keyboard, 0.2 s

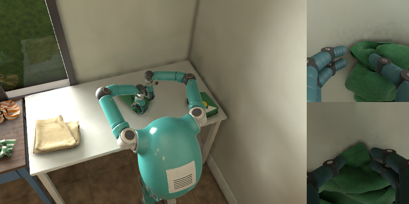R 17 1565 1400, 0 100 0, 57 0 -82, 38, tips 0 -28 145, 12 27 146, -12 27 147. L -48 1565 1258, 0 100 0, -72 0 69, 34, tips 0 26 145, 12 -25 146, -12 -25 147. Base. Camera 1608, 3 76 65, 100 -4 0

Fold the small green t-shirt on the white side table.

R> f14 w1 L> a1 f13
